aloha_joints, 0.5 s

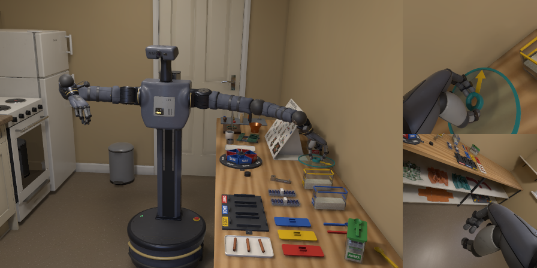R joints 104 79 -82 102 116 -75 -26, 480 -340 233, 2 6 -100, 62 78 6, 15, tips 15 32 124, 23 62 126, 7 62 125, -10 40 66, -22 39 59. L joints 77 76 -71 45 51 -73 61, 443 822 88, 0 0 -100, -4 -100 0, 33, tips 15 -21 124, 24 -70 126, 7 -69 125, -10 -41 57, -22 -41 51. Torso joints 648. Base. Camera 2255 336 744, -95 -5 -29, -6 100 3
[1.352, 1.318, -1.242, 0.786, 0.892, -1.273, 1.063, 0.34, 0.015, -0.021, 0.124, 0.024, -0.070, 0.126, 0.007, -0.069, 0.125, -0.010, -0.041, 0.057, -0.022, -0.041, 0.051, 1.816, 1.375, -1.437, 1.776, 2.026, -1.300, -0.450, 0.16, 0.015, 0.032, 0.124, 0.023, 0.062, 0.126, 0.007, 0.062, 0.125, -0.010, 0.040, 0.066, -0.022, 0.039, 0.059, 0.648, 0.000, 0.000, 0.000]

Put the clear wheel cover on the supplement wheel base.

[1.316, 1.725, -1.217, 1.476, 1.172, -1.183, 0.746, 0.19, 0.016, -0.036, 0.121, 0.023, -0.061, 0.124, 0.007, -0.063, 0.123, -0.010, -0.044, 0.055, -0.021, -0.042, 0.051, 1.815, 1.375, -1.437, 1.774, 2.026, -1.300, -0.452, 0.16, 0.015, 0.032, 0.124, 0.023, 0.062, 0.126, 0.007, 0.062, 0.125, -0.010, 0.040, 0.066, -0.021, 0.039, 0.059, 0.648, 0.000, 0.000, 0.000]
